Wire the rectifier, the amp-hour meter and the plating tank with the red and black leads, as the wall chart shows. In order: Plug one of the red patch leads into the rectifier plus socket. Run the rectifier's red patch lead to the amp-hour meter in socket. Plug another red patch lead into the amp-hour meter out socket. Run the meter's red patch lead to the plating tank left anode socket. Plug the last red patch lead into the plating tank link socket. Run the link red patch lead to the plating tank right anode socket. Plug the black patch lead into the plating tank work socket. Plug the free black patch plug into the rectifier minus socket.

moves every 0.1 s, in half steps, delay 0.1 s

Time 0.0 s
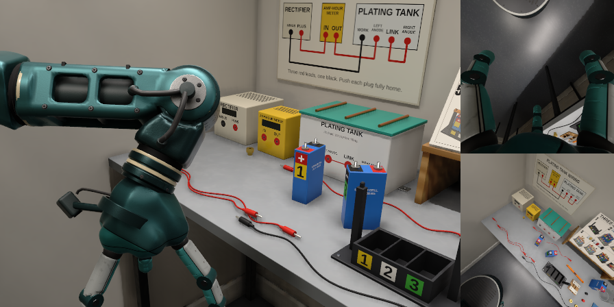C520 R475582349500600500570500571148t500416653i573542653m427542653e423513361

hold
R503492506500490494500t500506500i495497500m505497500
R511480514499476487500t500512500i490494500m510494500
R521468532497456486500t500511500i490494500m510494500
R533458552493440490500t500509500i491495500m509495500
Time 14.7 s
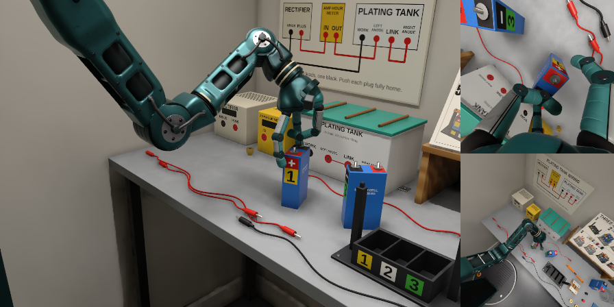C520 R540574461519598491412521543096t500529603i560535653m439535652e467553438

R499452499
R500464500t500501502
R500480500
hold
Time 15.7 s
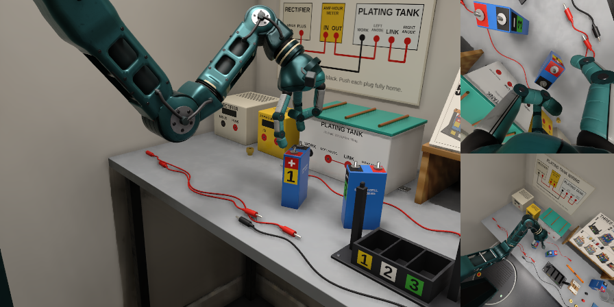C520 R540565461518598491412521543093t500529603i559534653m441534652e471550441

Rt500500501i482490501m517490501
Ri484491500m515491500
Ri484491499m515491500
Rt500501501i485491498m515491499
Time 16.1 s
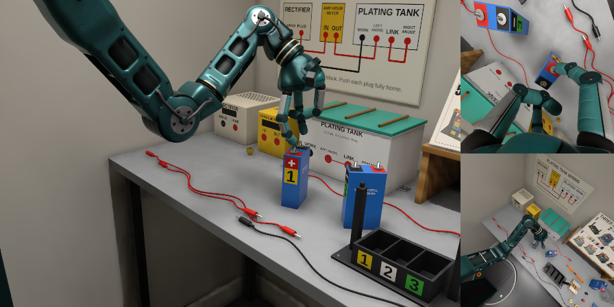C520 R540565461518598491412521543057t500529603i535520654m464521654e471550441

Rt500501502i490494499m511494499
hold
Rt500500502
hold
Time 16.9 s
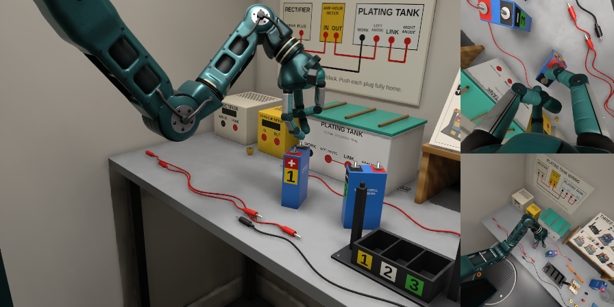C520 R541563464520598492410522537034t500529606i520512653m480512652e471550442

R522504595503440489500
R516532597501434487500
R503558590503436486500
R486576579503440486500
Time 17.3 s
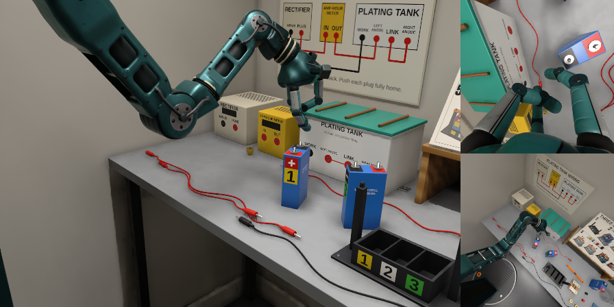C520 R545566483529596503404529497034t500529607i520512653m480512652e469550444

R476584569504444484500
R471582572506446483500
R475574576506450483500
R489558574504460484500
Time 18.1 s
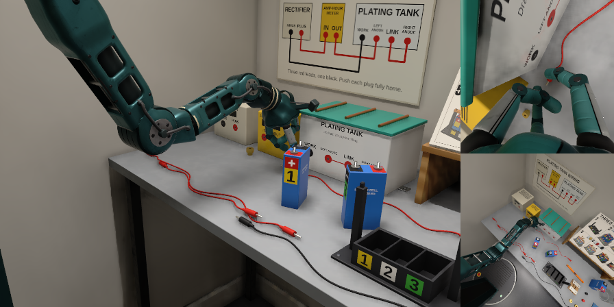C520 R540591511538589526428546449034t500529607i520512653m480512652e459556440

R499504499501500499500
hold
hold
R509520506500498500500
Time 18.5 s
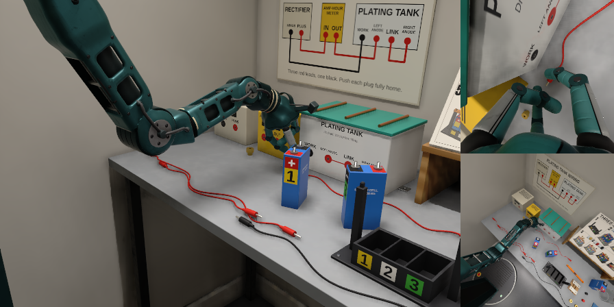C520 R540591511539588527428547449034t500529606i520512653m480512652e459556440

R514542508
R511546508500498500500
R507540504
R503528503
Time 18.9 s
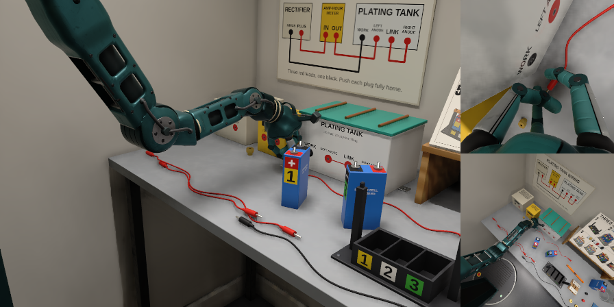C520 R542599512538588527429547448034t500529606i520512653m480512652e460555441

R499516499
R491508492500506500500
R484504485501516501500
R479502482500526500500i501501500
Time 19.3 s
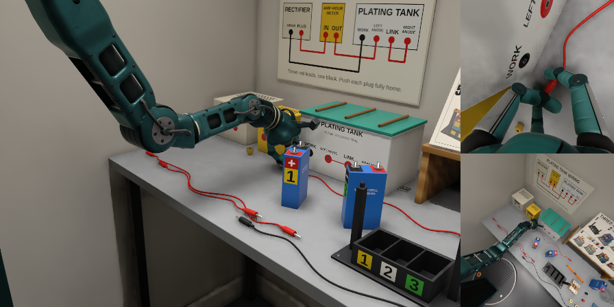C520 R542602511539588526427547450033t500529607i520511653m480512652e460555441

R476502482500532500500i502501500
R474502483500534500500i503502500
R473502487499536501500i504502500m499501501
R472502492499536501500i504502501m498501501
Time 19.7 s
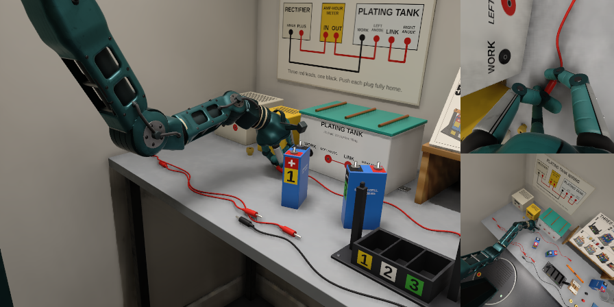C520 R537602507544588517418547469034t500529606i520512652m480511652e455557440

R469502495500536500500
R462502502499530499500i501501502
R458502509499524499500i500500502m498501500
R455502512499520501500i499499502
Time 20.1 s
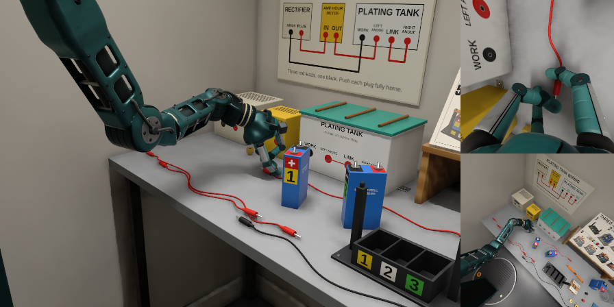C520 R530602506547588506413548489036t500529607i522513653m479512653e452557444

R455504512500518503500i498499501
R455504512500514503500m501500500
R458504512499510501500i501500500
R465502510499506501500i503502499m502499500
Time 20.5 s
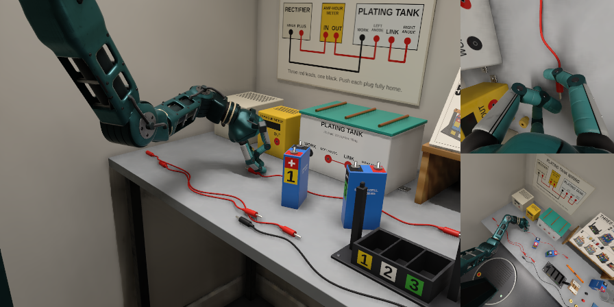C520 R521602508547588501412547499033t500529606i518510653m479512652e449556448

R473502507499504501500i505503498m502499500
R487496504i506504498
R499486501i506504499m501500500
R508472500i502501501m499500500
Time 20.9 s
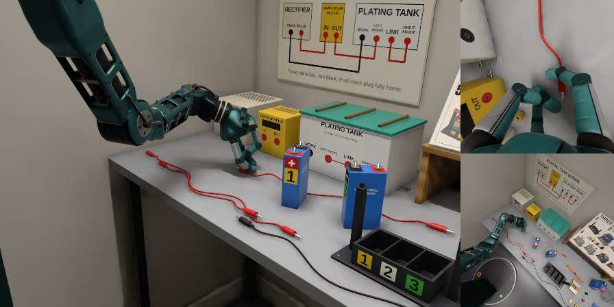C520 R516601509547588499412547501035t500529607i523513651m481511652e447556450

R511466500i498499501
R510470499i496498501
R506482500
R503492500
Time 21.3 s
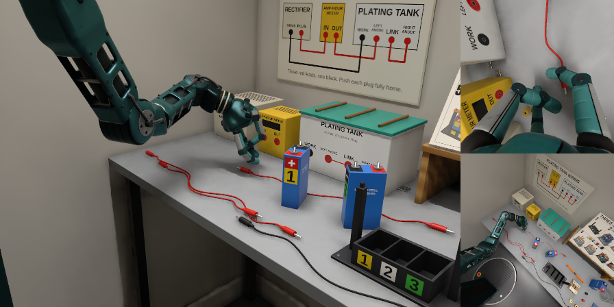C520 R518595509547588499412547501035t500529606i522513652m480512653e448555450

hold
hold
hold
R507490504514514506500
R513478507528530511500
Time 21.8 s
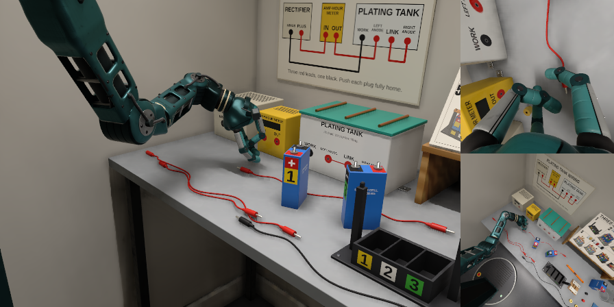C520 R518595509547588499412547501034t500529606i521512652m480512653e448555450

R518476510540544517500
R520484508547552521500
R517488508550558524500
R514494508548560525500
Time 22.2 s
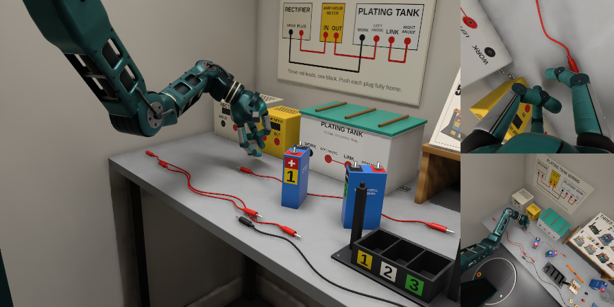C520 R521591511538592512413531538034t500529607i521512652m480512653e453552454

R510500510547560527500
R507502510545562528500
R507504510543562528500
R504508510540564528500
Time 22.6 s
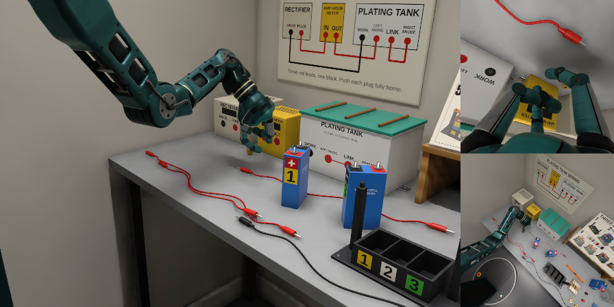C520 R523591514529591531442491581034t500529606i521512652m480512653e461547456

R501510510536564530500
R501512510534566531500
R501510513533566530500
R499510513531568531500
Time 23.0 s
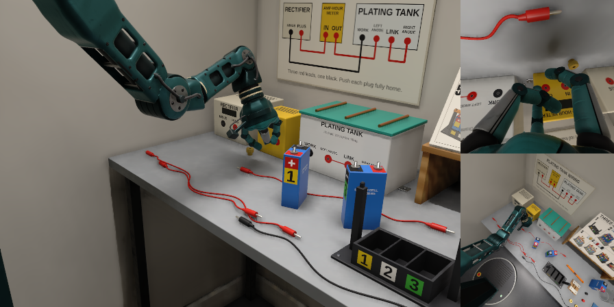C520 R524592516527587541484463591034t500529607i521512652m480512653e465544457

R499508513528568531500
R497508511526568534500
R499504510524570535500
R500502508521570535500
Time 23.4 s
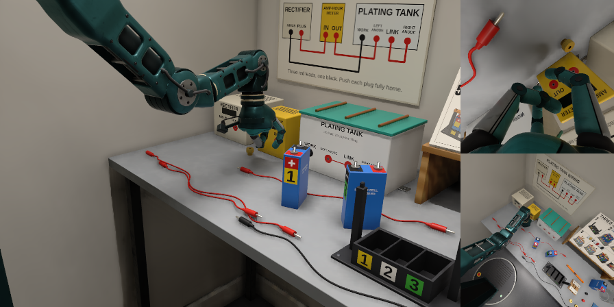C520 R523594519529585544538447576034t500529606i521512652m480512653e470541457

R499500504519568538500
R500496500516568541500
R500494494513568544500
R499492490509566545500
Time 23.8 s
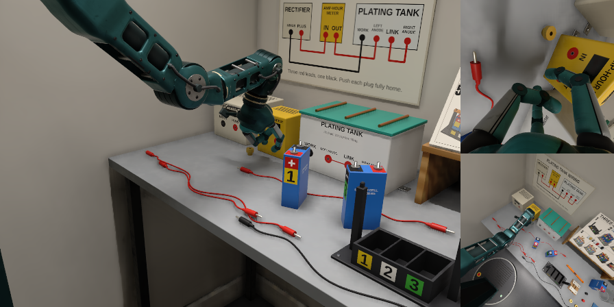C520 R523595520528587541582456538034t500529606i521512652m480512653e475538456

R498490482506564548500
R497490475503562551500
R494486466499558555500
R491484458497554559500
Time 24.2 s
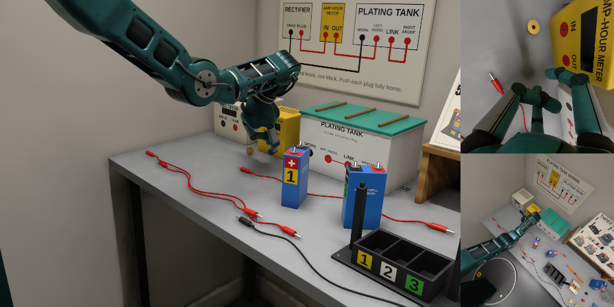C520 R522593517515593534599488491034t500529607i521512652m480512653e481536453

R491482446495550562500
R488484438492544565500
R488486438493532558500
R488492446493522547500
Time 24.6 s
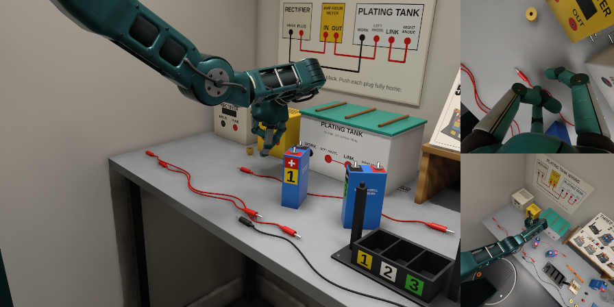C520 R519589506483594530585529456034t500529606i521512652m480512653e488534446

R491500463495512531500
R493504479497504517500
hold
hold
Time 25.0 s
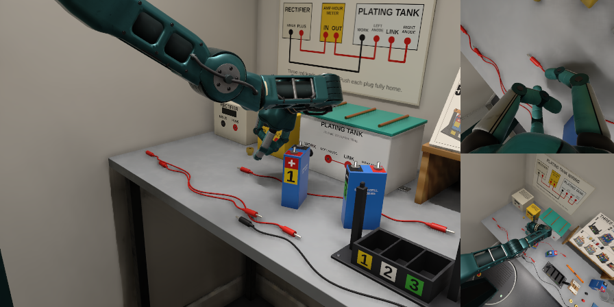C520 R517588497463588530570547446034t500529607i521512652m480512653e492531442

hold
R500506500
R500518500e501514501
R500530500e500532500
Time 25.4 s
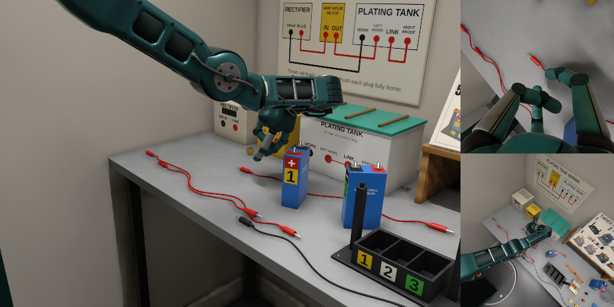C520 R517589497463588530570547446034t500529606i521512652m480512653e493531442

R500532500e500538500
R500522500e500526500
hold
hold
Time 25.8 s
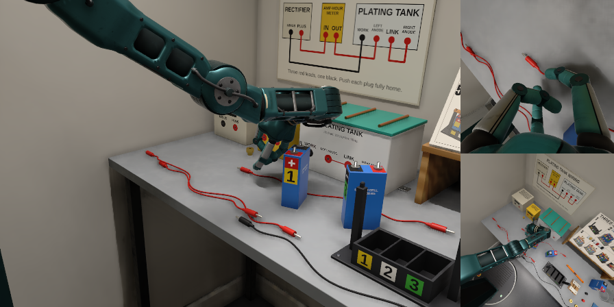C520 R517595497463588529570547446034t500529607i521512652m480512653e493537442

hold
R500500500
hold
R494506506499500501500
R482520516499496501500
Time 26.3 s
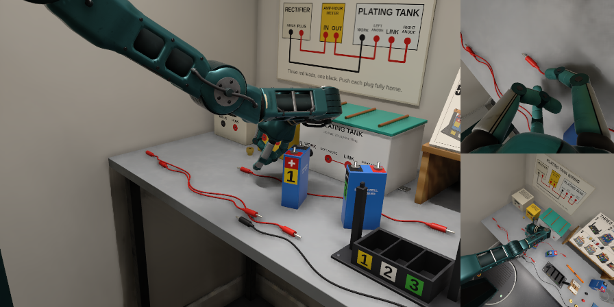C520 R517595497463588529570547446034t500529607i521512652m480512653e492537442

R475528523
R477530523
R485526516
R493522507
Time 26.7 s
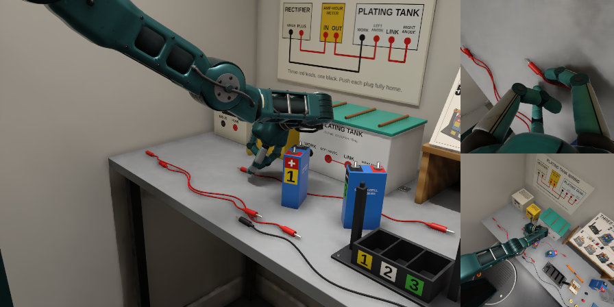C520 R512600501462588528570547447034t500529606i521512652m480512653e492536445

R499516501
R500510500
Ri500500502m498501501
Rm496502502
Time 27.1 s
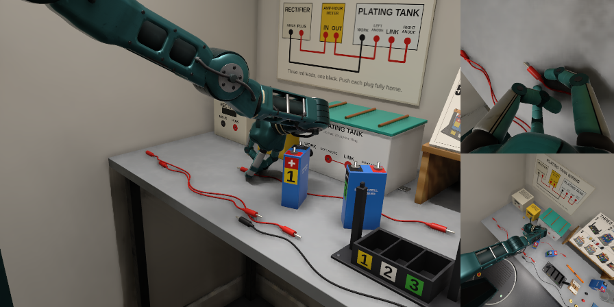C520 R512602502462588529571547447033t500529607i520511651m481511652e494532447

Ri502501503m495503502
Ri504502503m494504503
R496504499i506503503m492504503
R496504499
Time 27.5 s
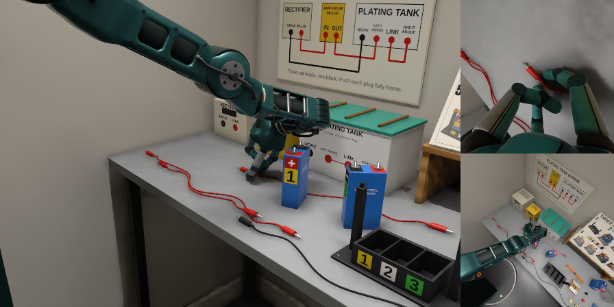C520 R512602502463588529571547447032t500529606i518510652m481511652e494531447

Ri503501499m499500500
Ri504502499
Ri505503498
Ri505503500m499501501
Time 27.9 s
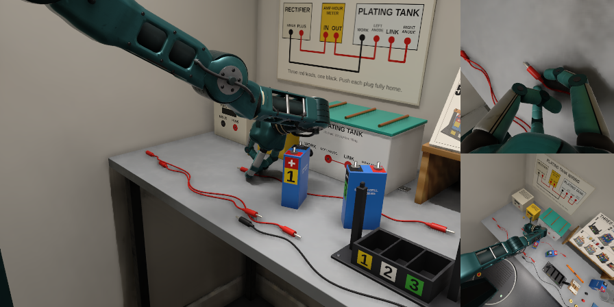C520 R512602502463588528571547447033t500529607i520511652m480511652e493533447

Ri489493499m511494499
R500502500i485492497m513492497
Ri487492497m511494497
Ri494496498m506496498
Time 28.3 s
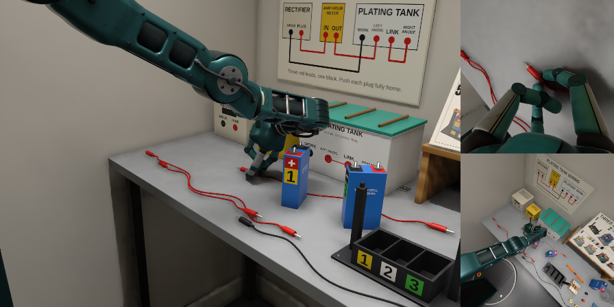C520 R511603502462588528571547447023t500529606i514508651m488507651e493533447

hold
Ri497498499m504498499
Ri494497498m505497498
Rm507496498
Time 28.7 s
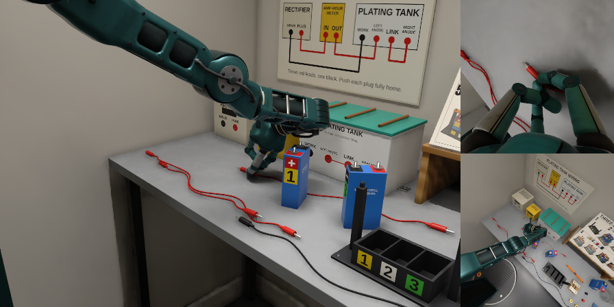C520 R512603502462588528570547447015t500529607i509505649m493504650e493533447

Rt500500499m508496498
Rt500500498m508496497
Ri494496497m507497497
hold
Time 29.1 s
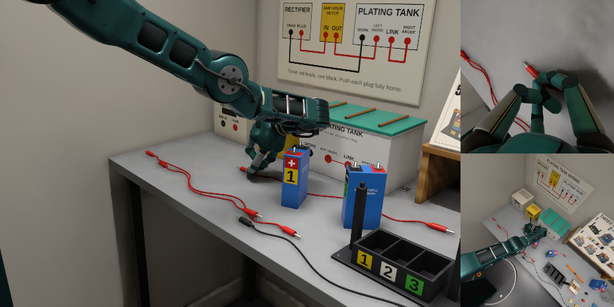C520 R512603502462588528570547447014t500529606i509505650m494503651e493533447

hold
R500492503
R500480503
R500460500
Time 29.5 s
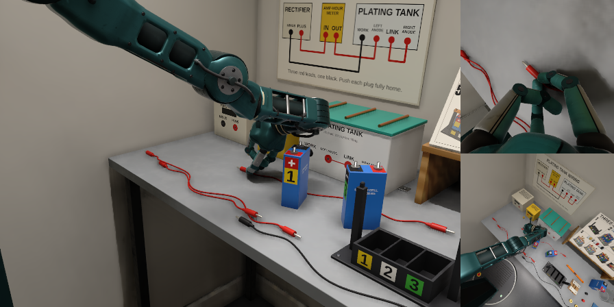C520 R512602502462588528570547447014t500529605i508505650m494503651e493534446

R497448497
R497462497
R499486499
hold
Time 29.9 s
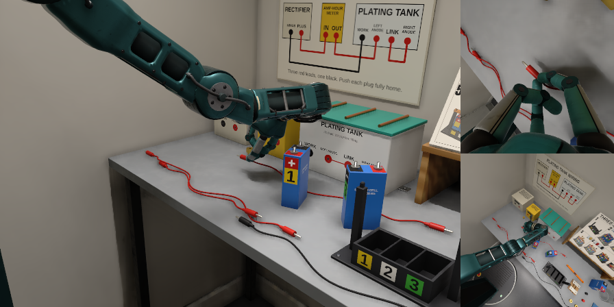C520 R512593502463588528571547447013t500529605i508505650m495503651e489540444

hold
hold
Rt500500501i489494494m508495493
Ri483490487m510494491
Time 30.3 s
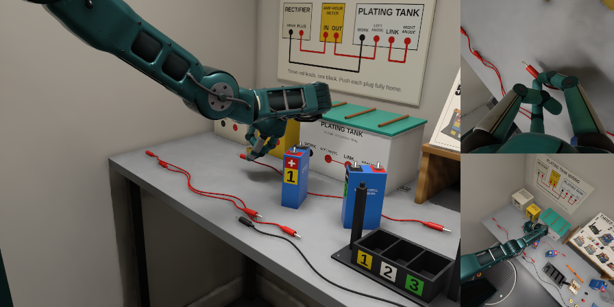C520 R512593502462588528570547447014t500529605i508505650m495503651e489540444

Rt500500502
hold
Ri484491488
hold
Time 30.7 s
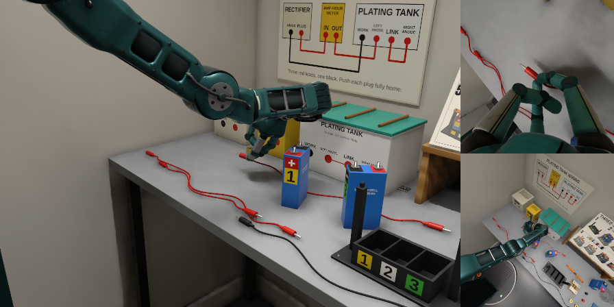C520 R512593502462588528570547447013t500529607i507504650m494504650e489540444

Rt500500498m512493492
hold
hold
R490490507501502501500
R479482516504506504500
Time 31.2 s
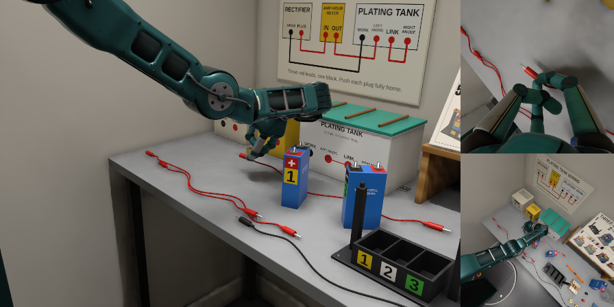C520 R511593502462588529570547447013t500529605i507504650m494504650e488541444

R452486529511508508500
R431496539518508513500
R421500546523508514500
R421496548524510513500
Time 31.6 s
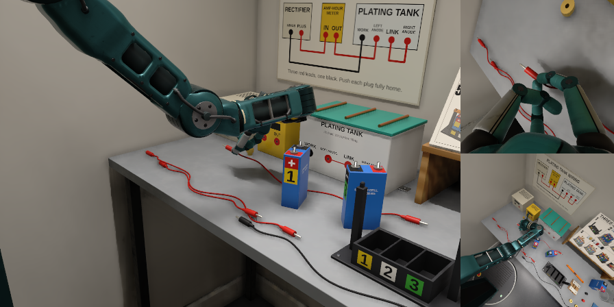C520 R500591509458582539564557448013t500529605i507504650m494504650e481548443

R424488551526510511500
R428482553527510510500
R432472554530512510500
R434466553530512510500
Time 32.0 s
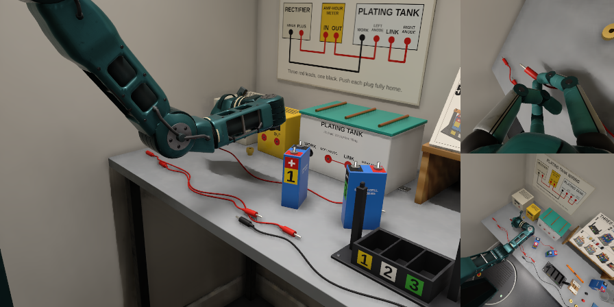C520 R484587520456570556556570455013t500529605i507504650m494504650e469558440

R438458551530514510500
R442450550531516508500
R446442546533518510500
R452436543533518510500
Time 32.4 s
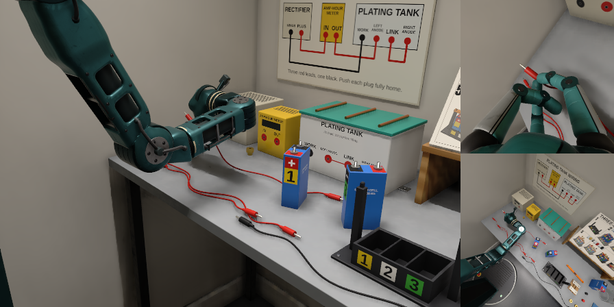C520 R471577532459553574547582467013t500529605i507504650m494504650e458564437

R456432538531520511500
R461428534530522513500
R465424530528524514500
R468420527527528515500
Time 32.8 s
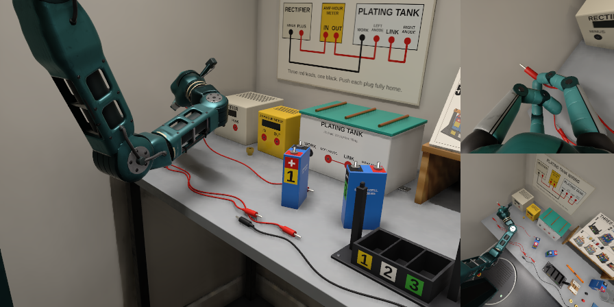C520 R463562540468532589535591479013t500529605i507504650m494504650e448568434

R475418523526532520500
R482422518523534523500
R493436516517536525500
R503454514507538527500
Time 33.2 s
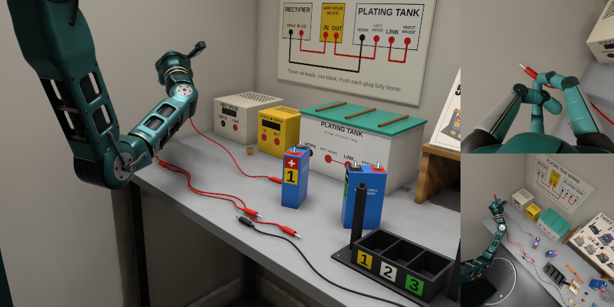C520 R458544545487513598518598489013t500529605i507504650m494504650e441570430

R513480515497538528500
R517500517492534528500
R516514513489526520500
R513520510487518513500
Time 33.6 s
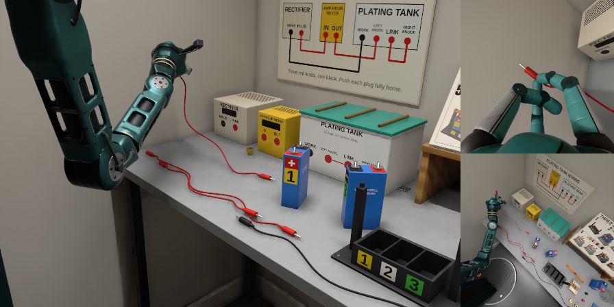C520 R462542549511517598493598484013t500529605i507504650m494504650e436570430

R511520508489514511500
R509512506493510507500
hold
hold
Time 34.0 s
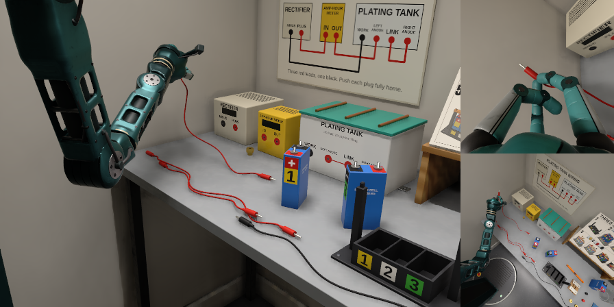C520 R464545550517523596487597480013t500529605i507504650m494504650e435570431

R500494497501500501500
R490468490507504501500
R483446483510508501500
R483460483503520508500
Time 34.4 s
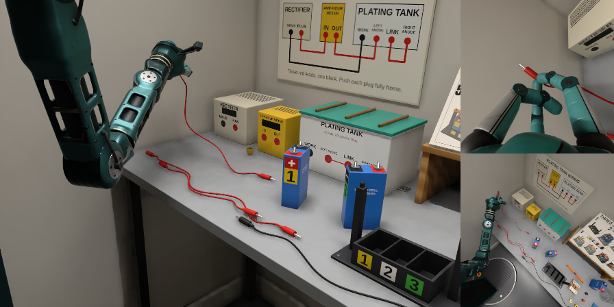C520 R462540549519520596486597483013t500529605i507504650m494504650e435570430

R490496487490530516500
R499544496475532517500
R507584504466530514500
R510602507460524512500
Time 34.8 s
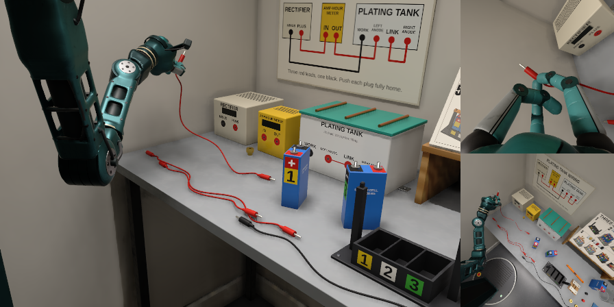C520 R461544547535532588472593477013t500529605i507504650m494504650e432570432

R514604506459522513500
R527598513458520517500
R543588522458518523500
R560576531462516524500
